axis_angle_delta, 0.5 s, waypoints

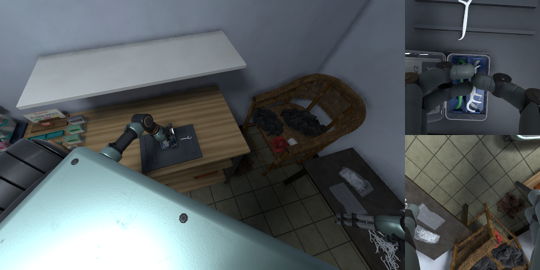R 347 -476 194, 0 0 -100, 0 100 0, 126, tips 0 -75 146, 12 74 147, -12 74 147. L 443 370 53, 25 -30 -92, -76 -64 0, 0, tips 0 9 130, 12 -6 130, -12 -7 131. Base. Head 24 58. Camera 115 27 819, 48 22 -85, 41 -91 0

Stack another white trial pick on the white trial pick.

right position: 0.1 0.0 0.0; rotation: -0.24 -0.97 -0.07 0.1
left position: -0.4 -0.2 -1.2; rotation: 0.78 0.63 -0.06 0.3; thumb: 0.0 -0.2 -0.2; index: 0.0 0.2 -0.1; middle: 0.0 0.2 -0.2
base: 0.0 -0.1 0.0
